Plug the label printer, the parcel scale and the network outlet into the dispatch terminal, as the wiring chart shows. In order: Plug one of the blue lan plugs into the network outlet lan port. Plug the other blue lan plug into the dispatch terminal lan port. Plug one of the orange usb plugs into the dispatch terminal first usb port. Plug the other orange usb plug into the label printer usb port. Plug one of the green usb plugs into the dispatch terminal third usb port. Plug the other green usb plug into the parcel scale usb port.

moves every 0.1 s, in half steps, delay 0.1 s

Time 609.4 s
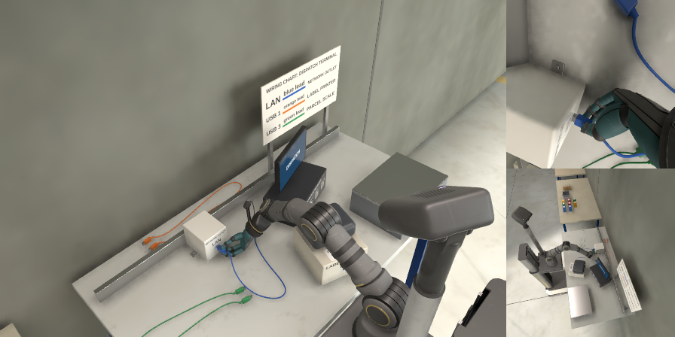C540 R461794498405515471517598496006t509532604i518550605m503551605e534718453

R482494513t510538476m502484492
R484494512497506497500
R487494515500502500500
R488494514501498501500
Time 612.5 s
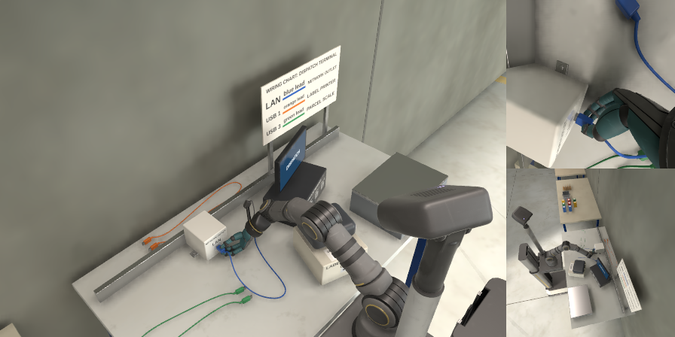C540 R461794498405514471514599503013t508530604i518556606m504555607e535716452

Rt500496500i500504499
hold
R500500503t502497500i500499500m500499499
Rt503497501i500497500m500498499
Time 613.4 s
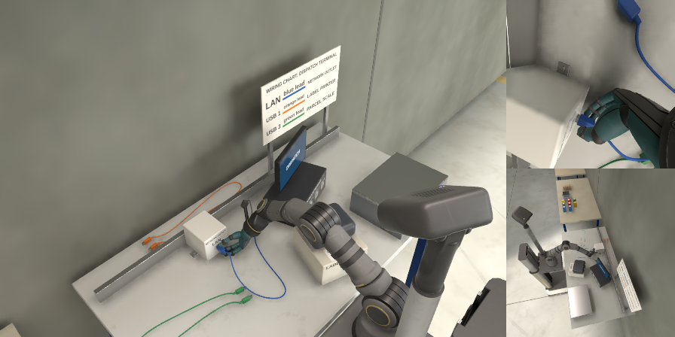C540 R460794499406518472517598505018t512524604i518555605m504555605e534716452

Rt500504500i500495500m500495500
Rt500504500i500500499m500499500
R500500500t500501499i500498499m500499499
Rt501509497i500493498m500496498
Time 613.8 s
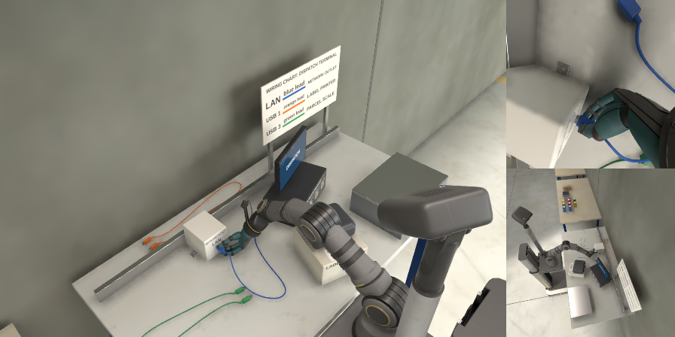C540 R460795498406518472517598505011t513528605i518552605m504552606e534716452

Rt502516494i499488496m500493497
Rt502519492i499487495m500493497
hold
Rt502518493
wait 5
R501500499
hold
hold
R499500501499500499500
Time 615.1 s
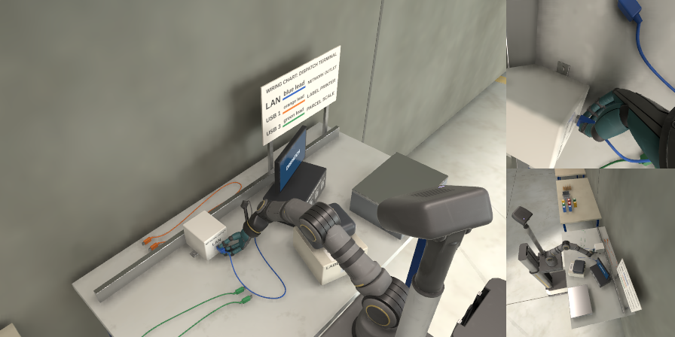C540 R460795498406518472517598505008t513530604i517550605m503550605e534716452

R497498503496500496500t503528486i499481492m501490496
R493498507492502491500t505536477i499475487m501487493
R491496511489506488500t505537477m501486493
R485494514488506487500t506537477i495475487m500485493
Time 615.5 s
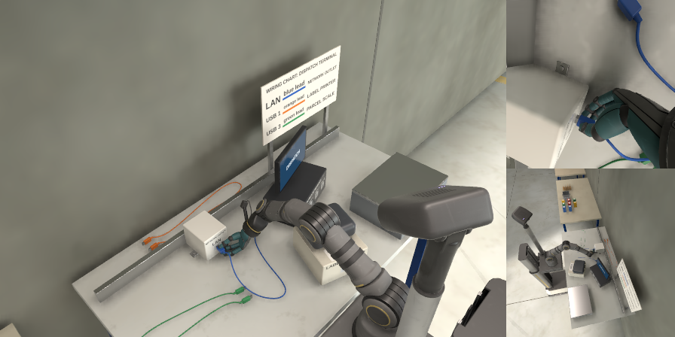C540 R460795498406520472520598503007t512531603i520549605m504551605e533718452

R484494515489508488500i497474486
R481494515m499484492
R480496513497508497500
R480496513
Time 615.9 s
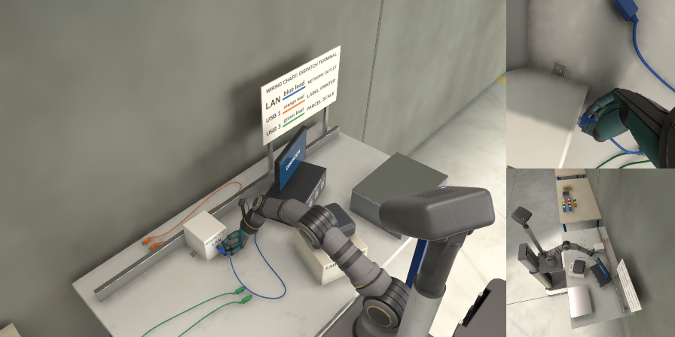C540 R459795499407524473526596497006t508532603i518550605m501552606e532720452

R481498512
R485496511501500501500
R487498512501498501500
hold
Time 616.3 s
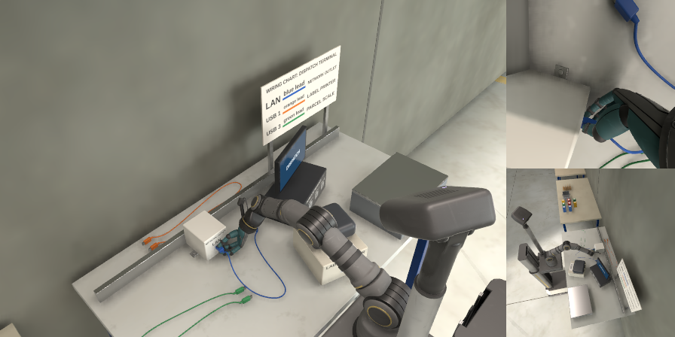C540 R458795500407525474526596496006t508532603i517550605m499552605e532720452

hold
hold
R491498505
R497498500503500503500
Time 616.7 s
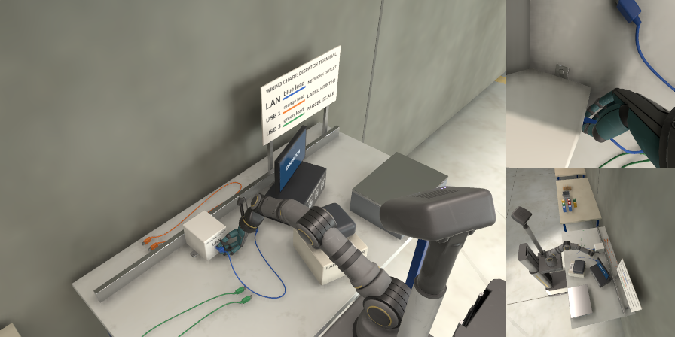C540 R458795500407524473526596496006t508532603i517550605m499552605e532721453

R502500496508498509500
R506502492512494513500
R506502492512494513500
Rt508536477m504485493
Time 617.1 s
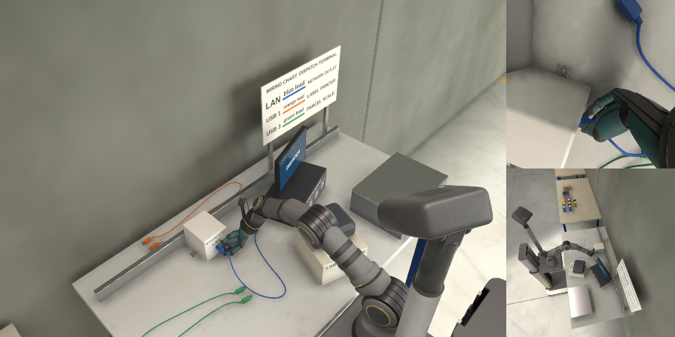C540 R459795500406521472521598502006t510531603i518550605m500551605e533718452

hold
hold
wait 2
R503498497t503521491i499486494m502493497
R501496499t499500500i500499500m500499500
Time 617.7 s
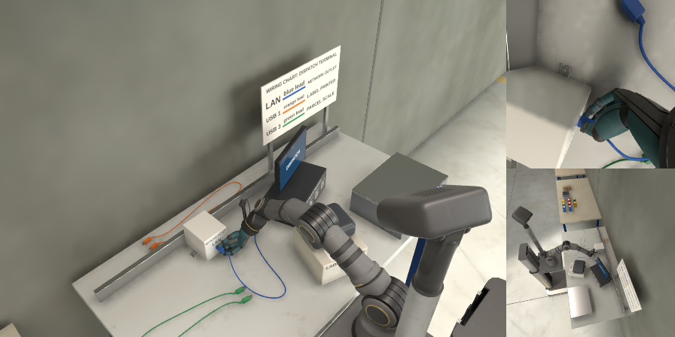C540 R459795500406520472520598503007t511531603i518550605m501551605e533718452

R503494500t500499500i500501500m500501500
R506492500t500499500i499501500m499501500
R511490503t500499499i500501499m499502499
R520490507t500498499i500501499m500502499
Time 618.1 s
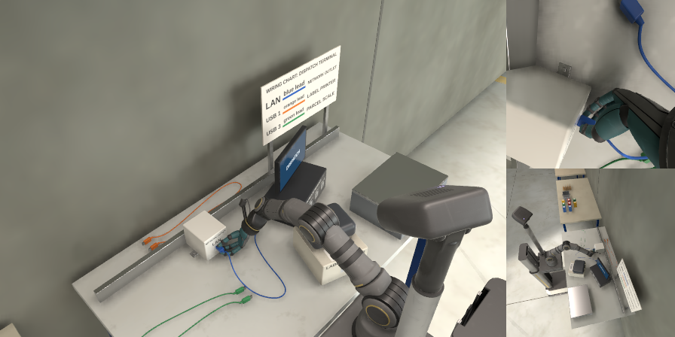C540 R459794499406520472520598503012t511529604i518553606m500553606e533718452

R531490510t500491500i500507499m500507499
R540484515t501488501i499512499m502511499
R548466513503500494500i499510500m502510499
R552444512505500487500t501494501i499503501m503504500
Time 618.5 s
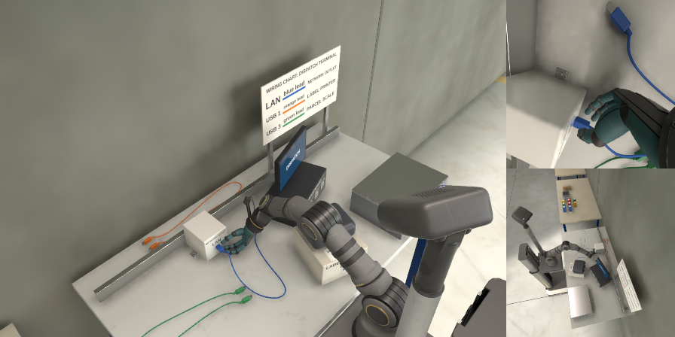C540 R464793501406520472520598503029t511520604i518562605m501562605e535716452

R558424504511498471500m502499501
R565414497515496457500t501499500
R565418494521496443500i500499500m501498500
R564428496525498439500
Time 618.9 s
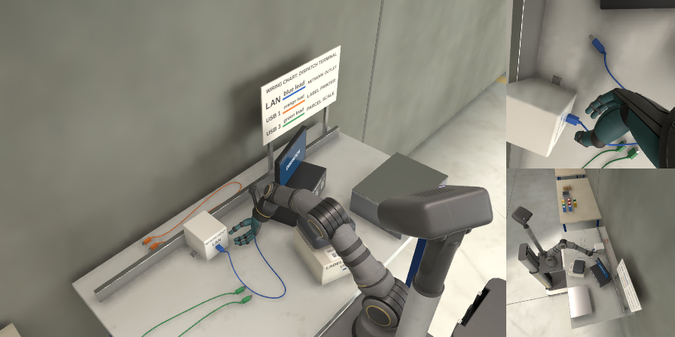C540 R474781501412539473538592511034t512516604i517563606m503563606e539706445

R554444502531498436500
R548458511535498438500
R537474517538498438500
R530486521539496439500
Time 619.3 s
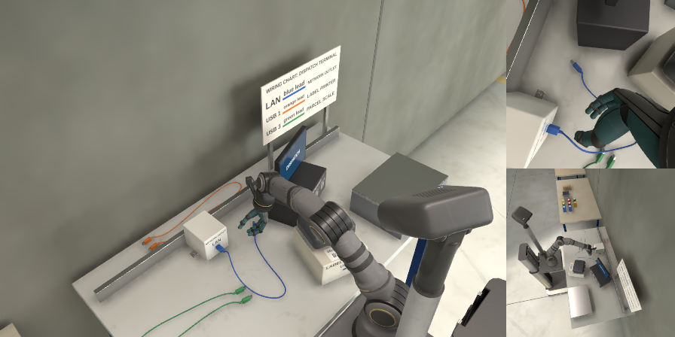C540 R483774503430569481565572526034t513516604i517563606m504563605e537702436

R524500527542496440500e449528462
R518512532544496441500
R514524539545496443500
R511532544546494444500
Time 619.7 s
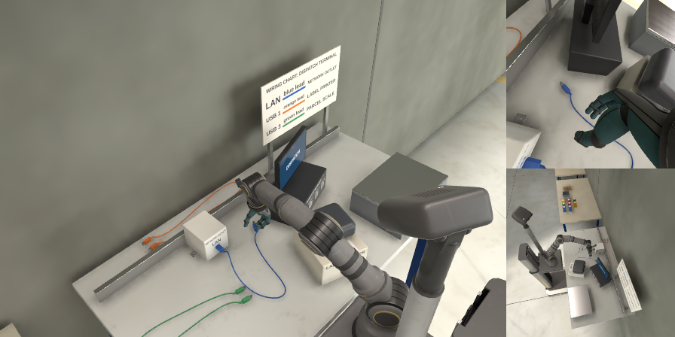C540 R488776508456590498582541540034t513516604i517563606m504563605e530707431

R509538551546492447500
R508544553546490450500
R506556551540490455500
R504566543534492463500
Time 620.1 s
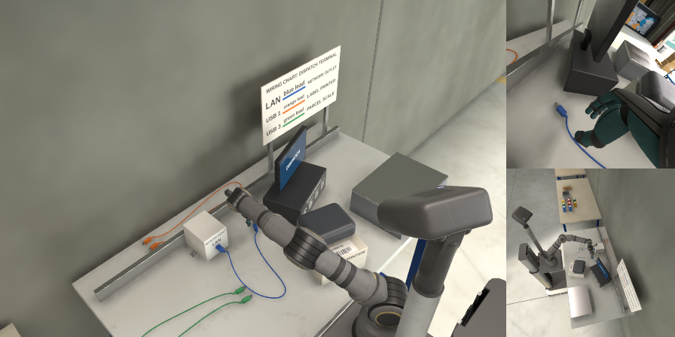C540 R490782515479596517587511548034t513516604i517563606m504563605e523715429

R503570533524494473500
R502566520516496482500
R502546509
R503526503
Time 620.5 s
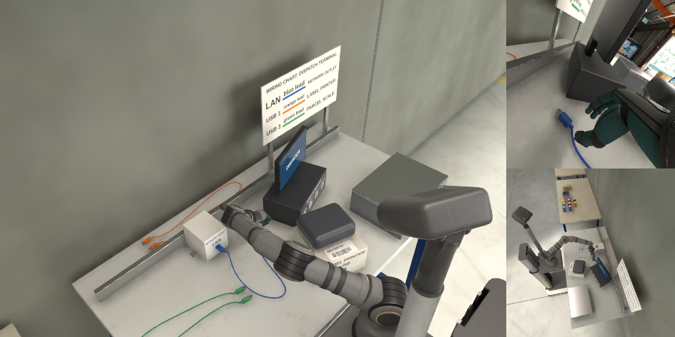C540 R490793520493595529585491551034t513516604i517563606m504563605e515728429

hold
hold
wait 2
R498500515500496500500
R497500527500492500500
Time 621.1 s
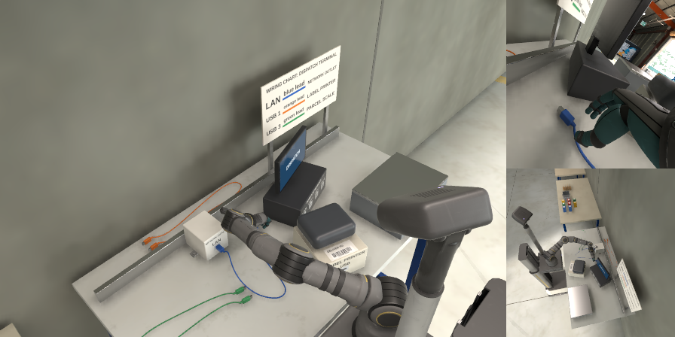C540 R490794520493595530585490552034t513516604i517563606m504563605e515729429

R496500528
hold
hold
hold
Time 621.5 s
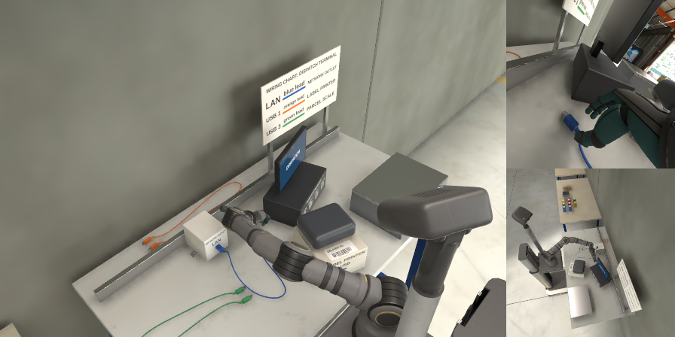C540 R490794524492595530583490554034t513516604i517563606m504563605e515730432

hold
R502510509t500502500i500496500m500498500
R502522517501498501500t500504500i500494500m500495500
R499534523i500494500
R496538522t500504500i500494500m500495500
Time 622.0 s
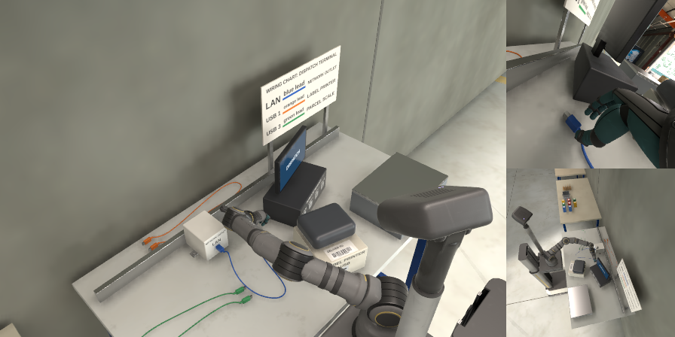C540 R490796525492595530583490555028t513518604i517558606m504560605e515731432

R495534518t500504500i500494500m500495500
R495524515i500494500m500495500
R498514510t500504500i500494500m500495500
Rt500504500i500494499m500495500
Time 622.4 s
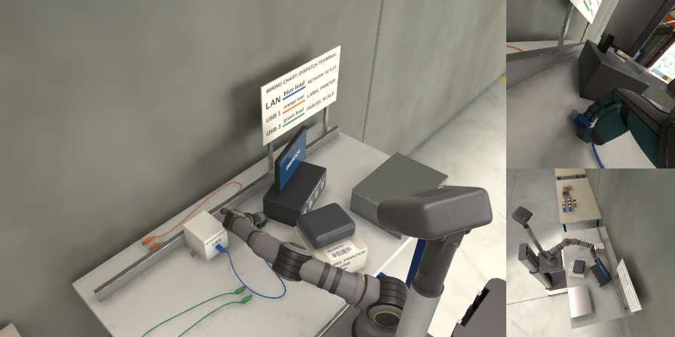C540 R489801528492595530583490555018t513522604i517551606m504554605e515736436

Rt500504500i500493499m500495500
Rt500499500i500499500m500495500
Rm500495500
Rm500495500
